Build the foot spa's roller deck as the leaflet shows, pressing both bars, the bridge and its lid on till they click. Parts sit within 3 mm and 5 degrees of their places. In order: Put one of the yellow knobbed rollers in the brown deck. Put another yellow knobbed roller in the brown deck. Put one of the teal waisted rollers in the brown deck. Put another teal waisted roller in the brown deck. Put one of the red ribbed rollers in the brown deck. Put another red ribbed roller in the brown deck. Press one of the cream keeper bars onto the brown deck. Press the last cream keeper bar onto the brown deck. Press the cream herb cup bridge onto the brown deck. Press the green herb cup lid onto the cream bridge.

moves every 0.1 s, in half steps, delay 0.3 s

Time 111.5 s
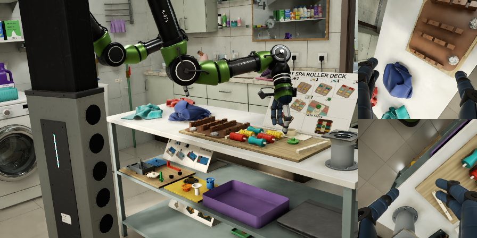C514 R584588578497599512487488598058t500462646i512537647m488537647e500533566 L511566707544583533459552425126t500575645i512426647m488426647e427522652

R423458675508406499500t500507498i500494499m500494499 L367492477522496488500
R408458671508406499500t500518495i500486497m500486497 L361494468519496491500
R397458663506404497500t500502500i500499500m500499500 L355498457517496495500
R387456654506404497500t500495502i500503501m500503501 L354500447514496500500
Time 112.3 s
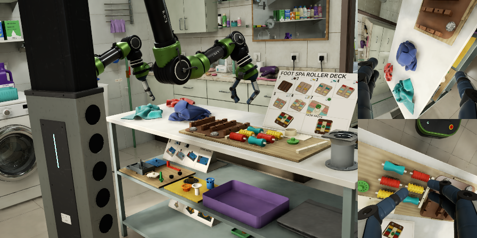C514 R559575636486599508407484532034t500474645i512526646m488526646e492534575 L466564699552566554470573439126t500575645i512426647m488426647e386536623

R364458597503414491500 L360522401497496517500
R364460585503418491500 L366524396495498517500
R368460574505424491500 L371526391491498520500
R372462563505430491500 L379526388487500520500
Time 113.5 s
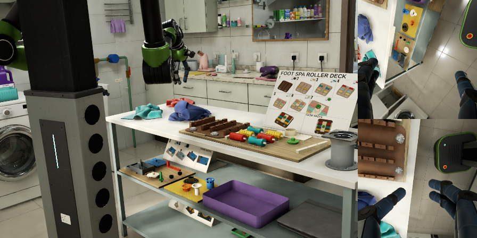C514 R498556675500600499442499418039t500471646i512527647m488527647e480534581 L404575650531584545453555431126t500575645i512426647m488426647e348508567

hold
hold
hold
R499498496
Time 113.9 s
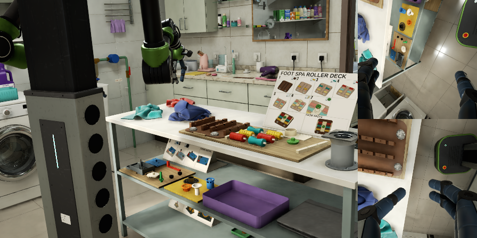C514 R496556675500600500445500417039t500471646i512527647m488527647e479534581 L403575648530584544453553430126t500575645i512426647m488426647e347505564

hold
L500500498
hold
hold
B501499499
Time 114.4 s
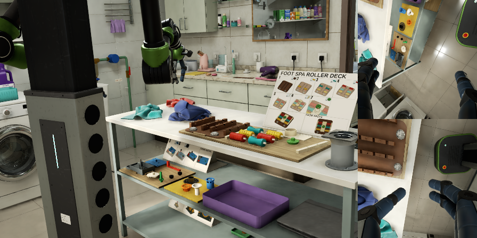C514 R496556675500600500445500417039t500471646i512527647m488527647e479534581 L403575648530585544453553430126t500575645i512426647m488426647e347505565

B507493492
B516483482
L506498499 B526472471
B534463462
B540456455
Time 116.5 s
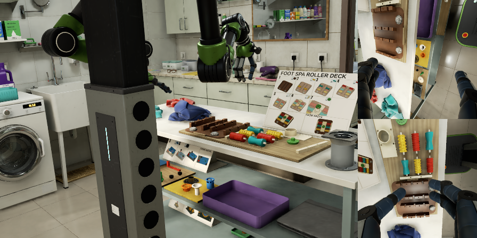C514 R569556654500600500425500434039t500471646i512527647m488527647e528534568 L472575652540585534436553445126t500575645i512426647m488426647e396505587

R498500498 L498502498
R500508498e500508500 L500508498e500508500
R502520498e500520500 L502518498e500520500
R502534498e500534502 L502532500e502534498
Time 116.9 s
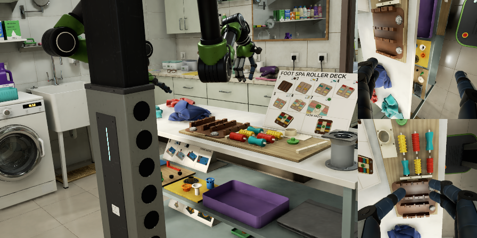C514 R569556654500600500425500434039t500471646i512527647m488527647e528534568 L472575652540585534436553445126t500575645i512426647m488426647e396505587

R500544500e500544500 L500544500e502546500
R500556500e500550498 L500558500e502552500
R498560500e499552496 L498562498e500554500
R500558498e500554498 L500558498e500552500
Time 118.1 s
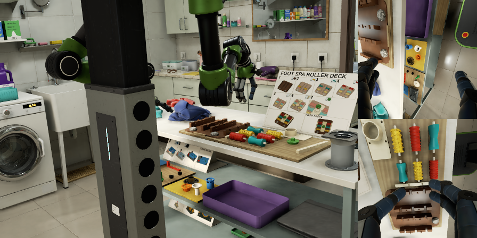C514 R569579654500600500425500434039t500471646i512527647m488527647e528554568 L472598652540585534436553445126t500575645i512426647m488426647e396525587

R500550500e500552502 L500550500e500552500
R500552498e500552500 L500554498e500552500
R500550498e500552500 L500552498e500552500
R500550498e500552500 L500550498e500552500
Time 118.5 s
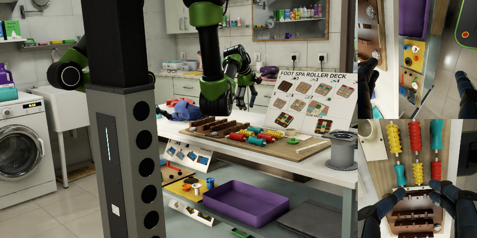C514 R569588654500600500425500434039t500471646i512527647m488527647e528563568 L472607652540585535436553445126t500575645i512426647m488426647e396534587

R500550498e500552500 L500550498e500552500
R500550498e500552500 L500550498e500552500
R500546498e500552502 L500546498e500552498
R498538498e501552506 L500538500e500550498
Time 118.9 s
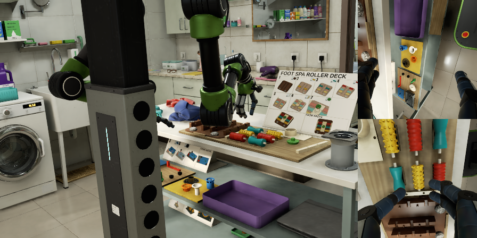C514 R569596654500600500425500434039t500471646i512527647m488527647e528572568 L472616652540585534436553445126t500575645i512426647m488426647e396543587

R498526500e501538506 L500526500e500536498
hold
hold
hold
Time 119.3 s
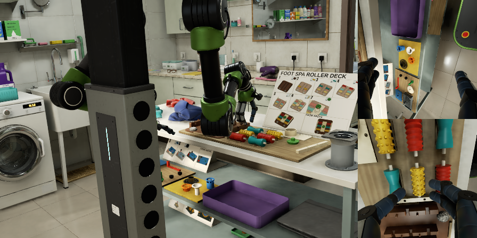C514 R569603654500600500425500434039t500471646i512527647m488527647e528581568 L472623652541585534436553445126t500575645i512426647m488426647e396552587

R498522498
R494540499500502500500 L500500498
R494556499
R496554501
R498546500
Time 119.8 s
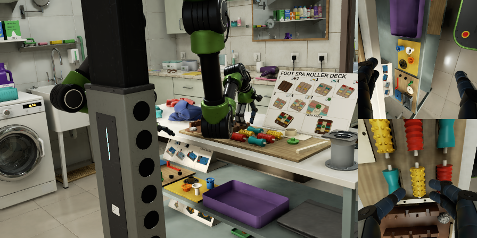C514 R569605654500600500425500434039t500471646i512527647m488527647e528583568 L472625652540585534436553445126t500575645i512426647m488426647e396554587

R500534498
R500520498
hold
hold
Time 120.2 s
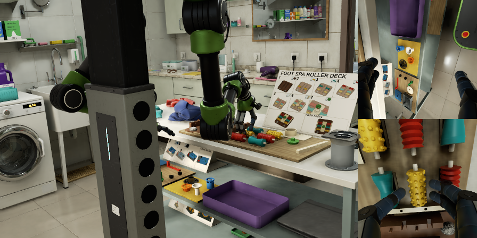C514 R568615655500600500424500435039t500471646i512527647m488527647e527584565 L472625652540585534436553445126t500575645i512426647m488426647e396554587

hold
R500502500t500502500i500498500m500498500
Rt500505500i500495500m500495500
Rt500505500
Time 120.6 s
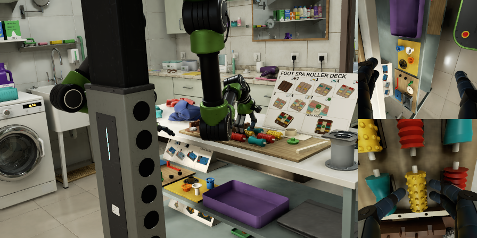C514 R568617654500600500424500435039t500471646i512527647m488527647e527584565 L472625652540585534436553445126t500575645i512426647m488426647e396554587

Rt500505500i500495500m500495500
Rt500501500i500495500m500498500
R500496498t500506498i500496499m500496499
R500474498t500512496i500492497m500491497
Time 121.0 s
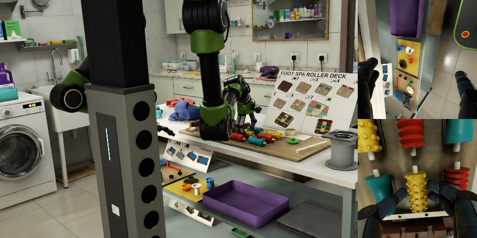C514 R568617655500600500424500435033t500474646i512525647m488525647e527584565 L472625652540585534436553445126t500575645i512426647m488426647e396554587

R496446503t500517494i500488496m500487496
R481422519i500488496
R458416541i500487496m500487496
R432438566
R413466587
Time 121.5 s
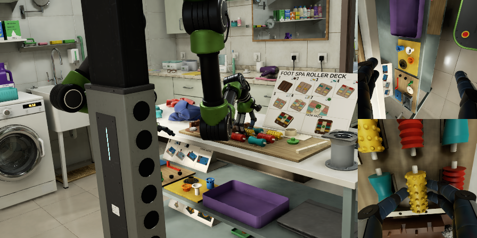C514 R568614654500600500424500435028t500477645i512522647m488523646e527584565 L472625652540585534436553445126t500575645i512426647m488426647e396554587

R402490597
R399498601
R399500601
R399498601
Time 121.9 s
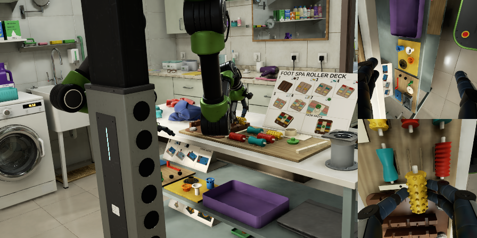C514 R558603664500600500424500435028t500477645i512522646m488522646e527581575 L472625652540585535436553445126t500575645i512426647m488426647e396554588

R399498601
R401498599
R406500592
R416504582
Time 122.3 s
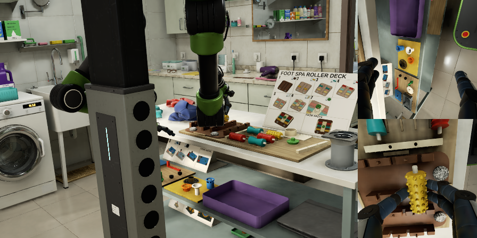C514 R541603682500600500424500435028t500477645i512522646m488522646e523576589 L472625652540585534436553445126t500575645i512426647m488426647e396554588

R437514561
R458524541
R479522518
R491512508
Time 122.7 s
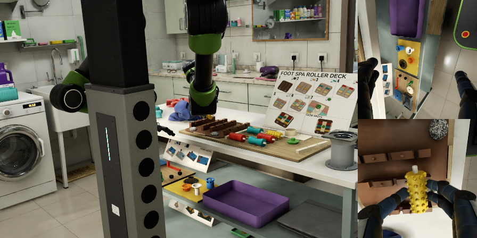C514 R525603698500600499424500435028t500477645i512522646m488522646e517568603 L472625652540585534436553445126t500575645i512426647m488426647e396554588

hold
hold
hold
R502506498500502500500
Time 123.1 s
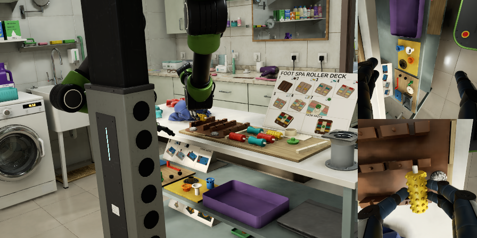C514 R519607704500600500424500435028t500477645i512522646m488522646e515565607 L472625652540585534436553445126t500575645i512426647m488426647e395554588

R502516498
R501526496
R502530498
R501530496
R502528498
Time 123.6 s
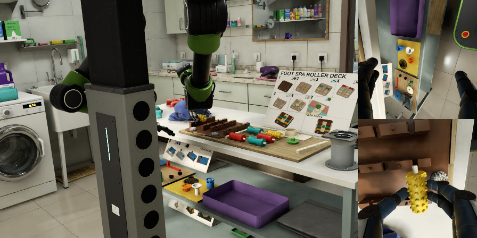C514 R519608704500600500424500435028t500477645i512522646m488522646e515565607 L472625652540585534436553445126t500575645i512426647m488426647e396554588

R500524498
R500518498
R500510498
hold
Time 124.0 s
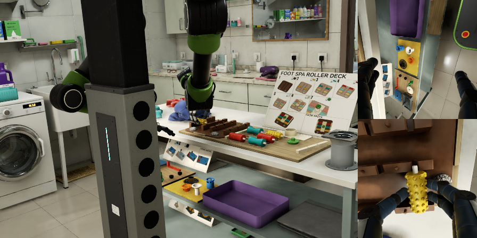C514 R520613704500600500424500436028t500477645i512522646m488522646e515565607 L472625652540585534436553445126t500575645i512426647m488426647e396554588

hold
hold
hold
hold
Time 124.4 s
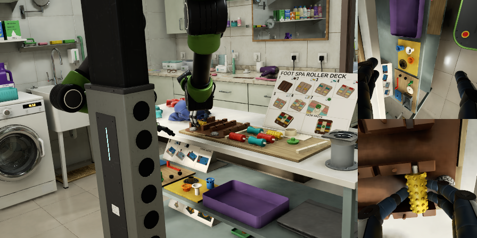C514 R520616704500600500424500436028t500477645i512522646m488522646e515565607 L472625652540585534436553445126t500575645i512426647m488426647e396554588

hold
R502498498
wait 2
Rt500508498i500493498m500493498
R502496498t500499500i500499500m500499500
Rt500498500i500502500m500501500
R502490498t500498500i500503500m500503500
R501470496t500497500i500504500m500504500
R507450491m500503500
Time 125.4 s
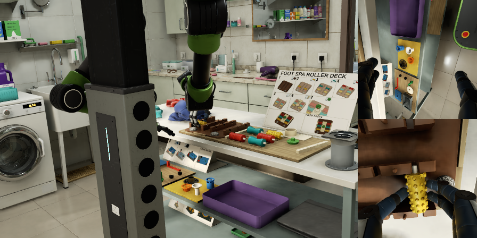C514 R520616704500600500424500436029t500477645i512523647m488523647e515565607 L472625652540585534436553445126t500575645i512426647m488426647e396554588

R534442472
R564450447t500499500
R591468426t500499500
R604486416
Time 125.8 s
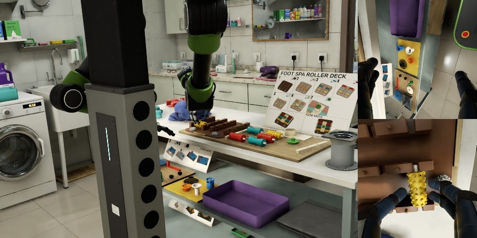C514 R520610703500600500424500436037t500473645i512527647m488527647e515566607 L472625652540585534436553445126t500575645i512426647m488426647e396554588

R610496413
R611500411
R609498411
R609500411
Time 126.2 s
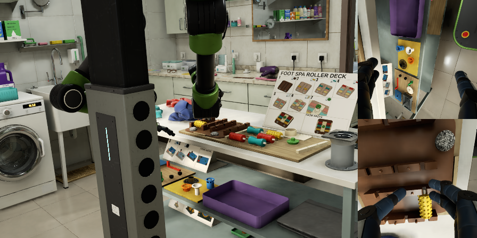C514 R535605692500600500424500436038t500472645i512527647m488527647e520571598 L472625652540585534436553445126t500575645i512426647m488426647e396554588

R610498413
R610500413
R612498413
R612500413
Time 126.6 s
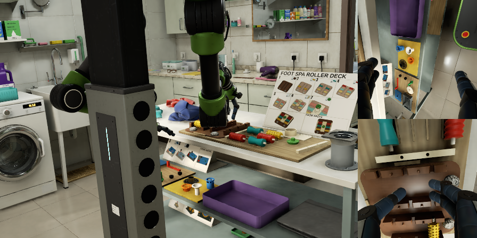C514 R554605677500600500424500435038t500472645i512527647m488527647e527577586 L472625652540585534436553445126t500575645i512426647m488426647e396554587

R610500413
R608500414
R600498419
R591498426500498500500
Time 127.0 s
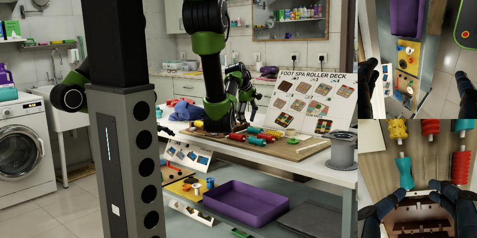C514 R573605662500600500424500435038t500472645i512527647m488527647e531581577 L472625652540585534436553445126t500575645i512426647m488426647e396554587

R575498439
R559500452
R536500470
hold
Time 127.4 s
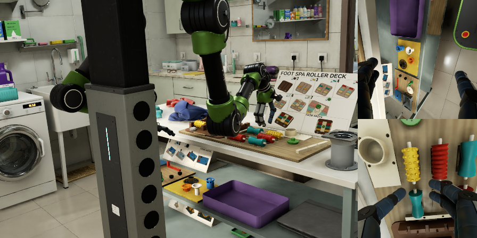C514 R590605649499600500424500435038t500472645i512527647m488527647e534582571 L472625652540585534436553445126t500575645i512426647m488426647e396554587

hold
hold
hold
hold
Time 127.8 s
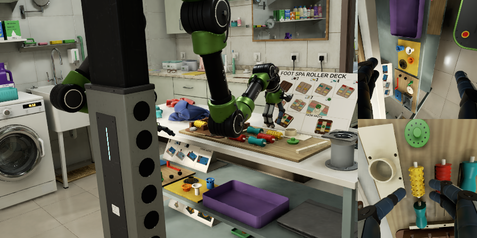C514 R596605644499600500424499435038t500472645i512527647m488527647e536582569 L472625652540585534436553445126t500575645i512426647m488426647e396554587

R498500500
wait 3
R498518500
R498536500
R498552500
R500552500
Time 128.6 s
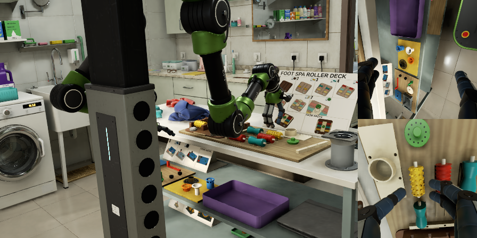C514 R596605644499600500424500435038t500472645i512527647m488527647e536582569 L472625652540585534436553445126t500575645i512426647m488426647e396554587

R500544498
R500532498
R500518498
hold
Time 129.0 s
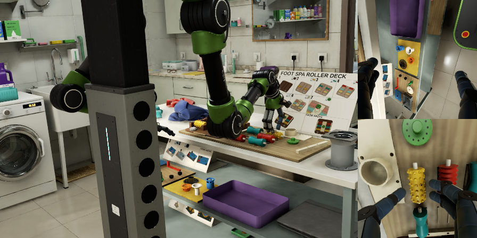C514 R596613645499600500424499435038t500472645i512527647m488527647e534583567 L472625652540585534436553445126t500575645i512426647m488426647e396554587

hold
hold
R498502500t500504500i500495500m500496500
Rm500495500
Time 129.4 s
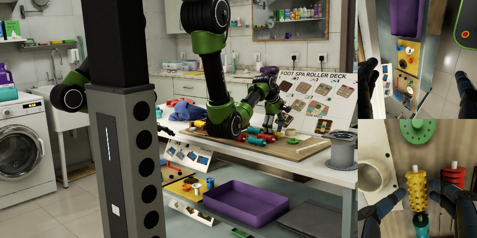C514 R596617645499600500424499435038t500472645i512527647m488527647e534583566 L472625652540585534436553445126t500575645i512426647m488426647e396554587

Rt500504500i500495500m500495500
R500500498t500504500i500494500m500495500
Rt500502499i500497499m500498499
R500496498t500508498i500493498m500493498
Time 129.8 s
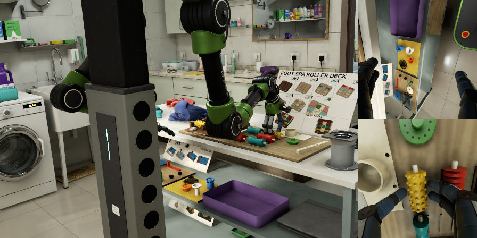C514 R596617645499600500424500435033t500474645i512524647m488525647e534583566 L472625652540585534436553445126t500575645i512426647m488426647e396554587

R500476500t500514495i500489496m500489496
R496452501t500516494i500488496m500488496
R482424511t500516494i500487496m500487496
R461414523t500515495
R432432541
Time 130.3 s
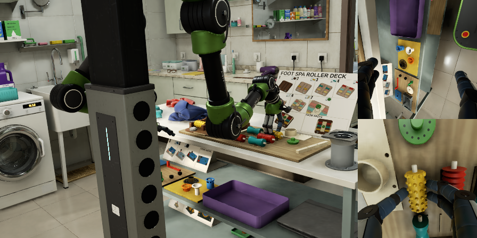C514 R596617645499600500424500435029t500476645i512522647m488522646e534583566 L472625652540585534436553445126t500575645i512426647m488426647e396554587

R406462556
R389488565
R383496568
R383500568500500500500
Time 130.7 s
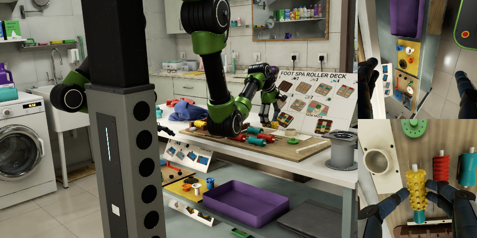C514 R591604648500600500424500435027t500478644i512522646m488522646e534582570 L472625652540585535436553445126t500575645i512426647m488426647e396554587

R385500567
R385500565
R387498565
R395500562
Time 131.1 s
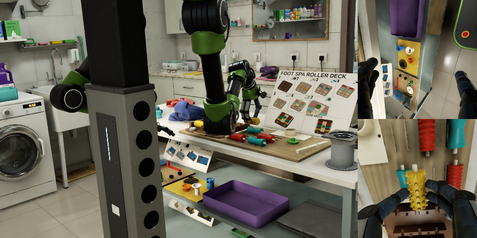C514 R572602659500600500424500435027t500478644i512522646m488522646e530581574 L472625652540585534436553445126t500575645i512426647m488426647e396554588

R407506554
R431516539
R454524526
R478522512
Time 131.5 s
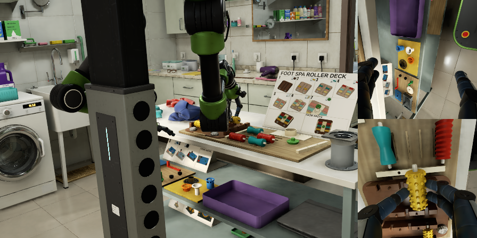C514 R553603671500600500424500435027t500478644i512522646m488522646e526580581 L472625652540585534436553445126t500575645i512426647m488426647e396554588

R490512504
hold
hold
hold
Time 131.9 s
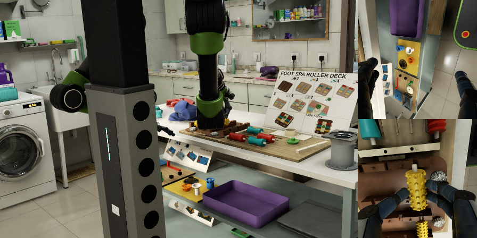C514 R543606676500600500424500435027t500478644i512522646m488522646e524579584 L472625652540585534436553445126t500575645i512426647m488426647e396554588

hold
hold
R502498498
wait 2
R500506498
R500512498502502500500
R499522496
R500528498
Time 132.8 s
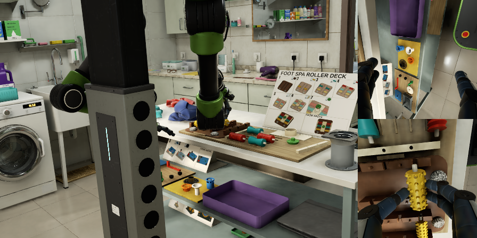C514 R543606676500600500424500435027t500478644i512522646m488522646e523579584 L472625652540585534436553445126t500575645i512426647m488426647e396554587

R500530498
R500530498
R500524498
R502518498
